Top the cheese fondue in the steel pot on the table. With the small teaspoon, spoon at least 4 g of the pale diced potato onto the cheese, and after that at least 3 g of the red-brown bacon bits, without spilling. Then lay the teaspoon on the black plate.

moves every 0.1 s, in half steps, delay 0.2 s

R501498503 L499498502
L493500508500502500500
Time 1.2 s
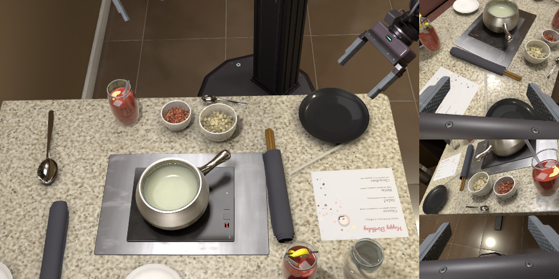C555 R441741529543560433411540479110e432695647 L572730449433566466458505591110e590616482

L481502515500506500488
R499500504 L462508526501510498500
L447514535501514498489
L432518543501518498500
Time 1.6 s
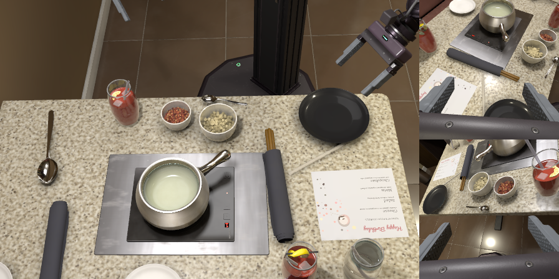C555 R441741529543561433411540479110e432695647 L568730451432566468461504592098e589616482

L421518550503520499490
L418520554503522499500
L418522554503522499489
L418522554503522497500e488506492
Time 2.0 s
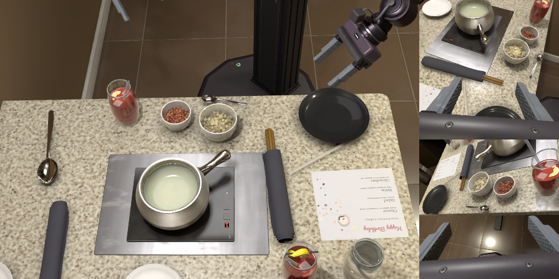C555 R441741529543561433411540479110e432695647 L553735460429567478474504596076e587615481

L418520554501522496489e487508489
L418520554501522498500
L417520555503522499490
L420520554503524499500
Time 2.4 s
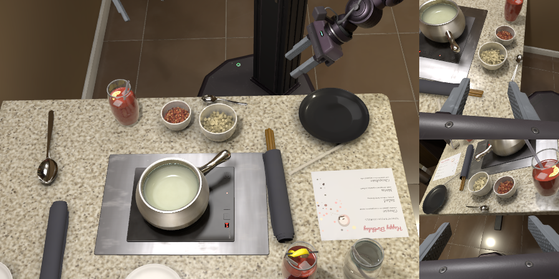C555 R441741529543561433411540479110e432695647 L534740471428569491490503600054e585617479

L420520554503524497489
L423520549503520497500e515542500
L431518545501518498500e525548506
L446512537501516498500e542556520
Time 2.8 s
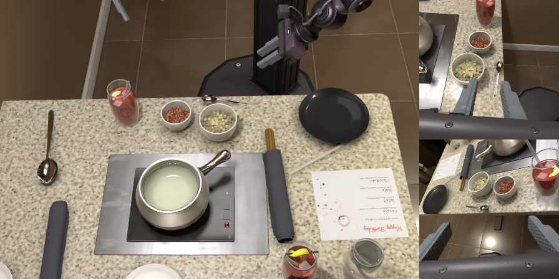C555 R441741529543561433411540479110e432695647 L516745483428570505508501600033e588623479

L464506526501510498500e551558531
L481502515500506500500
hold
hold
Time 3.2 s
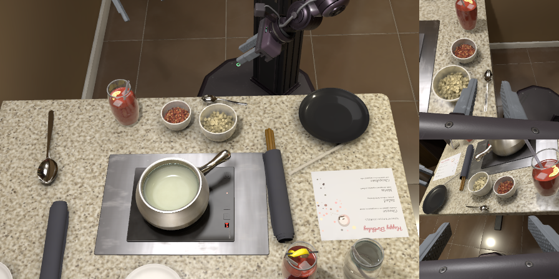C555 R441741529543561433411540479110e432695647 L506748489430570512517500599033e596635483

hold
hold
hold
hold
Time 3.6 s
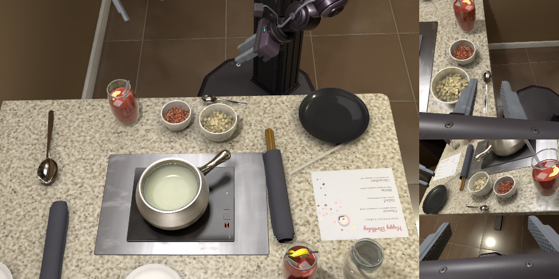C555 R441741529543561433411540479110e432695647 L505748490430570513518500598033e598637484

L503496505
L503494505
L501496504
hold
hold
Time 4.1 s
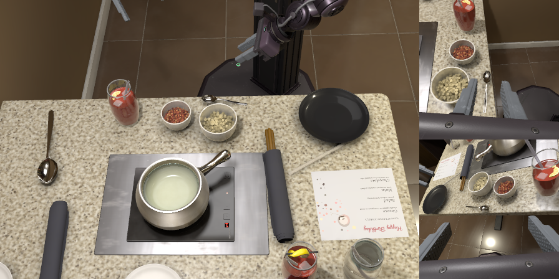C555 R441741529543561433411540479110e432695647 L505748490430570513518500598033e597636483

hold
R501506503e499508497 L503506503e502508501
R501518503e499522497 L501518503e502522501
R499532502e499536497 L499532502e500536500
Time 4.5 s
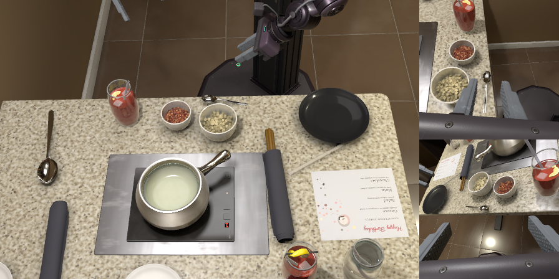C555 R441741529543561433411540479110e432695647 L505748490430570513518500598033e597636484

R499544502e501542498 L499542502e506552506
R499554502e501544496 L501552503e526574523
R501548503e501542498 L501546503500500500500e520564517
R503538503e501542498 L501538503e503544503
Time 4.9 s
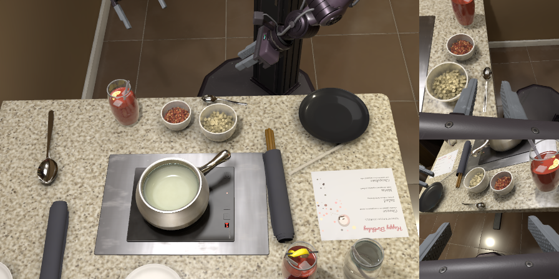C555 R441748529543561433411540479110e432702647 L505755490430570513518500598033e598644484

R501536504e501540498 L501536503e497538497
R499538504e499540497 L499536502e500540500
R499540502e499540497 L501540503e504546506
R499538502e499540497 L499536502e500540500
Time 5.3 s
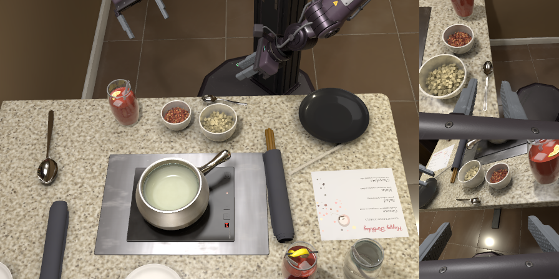C555 R441758529543561433411540479110e432711647 L505765490430570513518500598033e600655486

R499538502e499540497 L503538505e501542503
R501538503e499540497 L501536503e502540501
R501536503e499540497 L501534503e497534497
R501528503e498538499 L499526502e482516484
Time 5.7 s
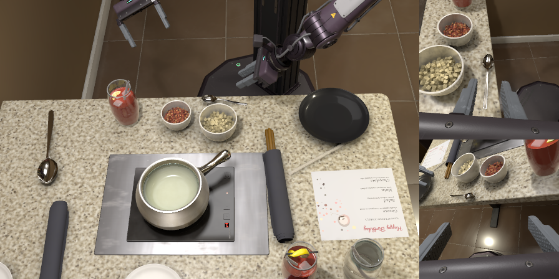C555 R441768529543561433411540479110e432720647 L505775490430570513518500598033e600665486

R499516502e496528499 L499514502e478502483
L501504503
hold
hold
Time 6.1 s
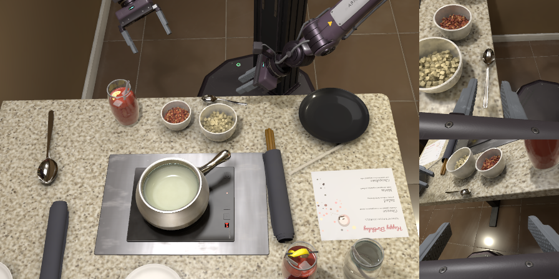C555 R441774529543561433411540479110e432728647 L505780490430570513518500598033e597669484

hold
hold
L495510503500500500497
L487522502e554584555
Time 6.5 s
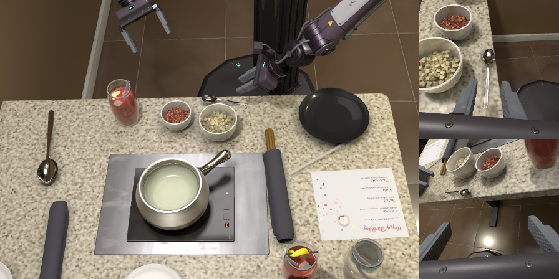C555 R441774529543561433411540479110e432728647 L505780490430570513518500598033e597668483

L480536502500498500500
L470544507
L467550511
L468546507500500500496
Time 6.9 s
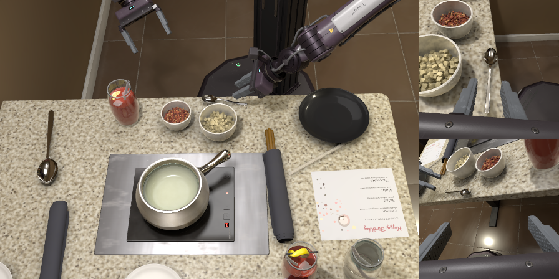C555 R441774529543561433411540479110e432728647 L502787490430570512517500598030e605684493

L477538505
L488530505
L497520503
L499512504
